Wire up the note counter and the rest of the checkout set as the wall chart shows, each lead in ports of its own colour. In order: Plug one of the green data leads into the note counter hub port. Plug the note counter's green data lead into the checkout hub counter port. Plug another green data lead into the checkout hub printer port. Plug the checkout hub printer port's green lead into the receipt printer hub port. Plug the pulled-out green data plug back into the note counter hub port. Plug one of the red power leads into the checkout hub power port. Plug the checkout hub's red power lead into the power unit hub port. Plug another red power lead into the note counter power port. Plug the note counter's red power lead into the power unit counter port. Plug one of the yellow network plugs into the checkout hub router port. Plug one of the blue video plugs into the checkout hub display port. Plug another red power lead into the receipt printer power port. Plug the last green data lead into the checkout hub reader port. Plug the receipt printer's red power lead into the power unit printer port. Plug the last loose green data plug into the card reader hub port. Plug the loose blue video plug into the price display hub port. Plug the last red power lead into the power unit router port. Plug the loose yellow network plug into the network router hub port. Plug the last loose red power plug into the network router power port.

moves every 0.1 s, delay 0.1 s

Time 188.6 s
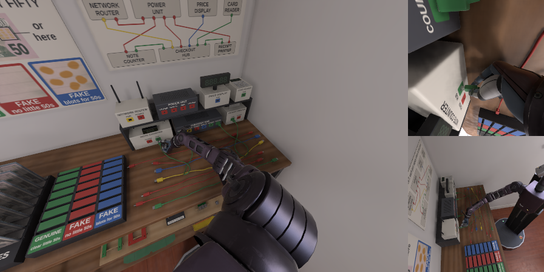C545 R435648382405502531500600495000t511531605i515549606m506538553r491536547l482535543e519608319 E448545

R499498501
R499497500499501500500t503514495i501485494
R499497500t504516494i502483493
R499497501500500500500t504518493i503481492
R499497501t504520492i504479491
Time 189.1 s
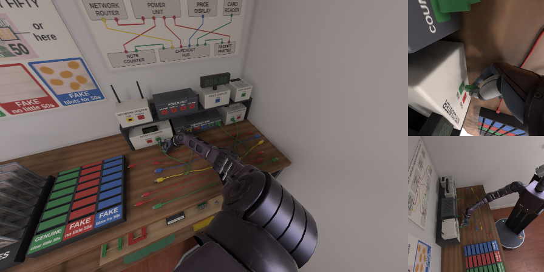C545 R435647382405502531500600494000t511532605i515549606m506538553r491536547l482535543e519608319 E448545

R499497501t505521491i503477489
R499498501t505522490i505476489
hold
Rt505522491
hold
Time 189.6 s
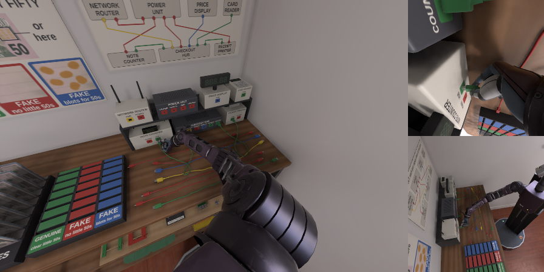C545 R435647383405502531500600494000t509533604i513549606m506538553r491536547l482535543e519608320 E448545

hold
R500498498
R501499496
R503500494t505519492i504479491
R503500492t504513496i502485495
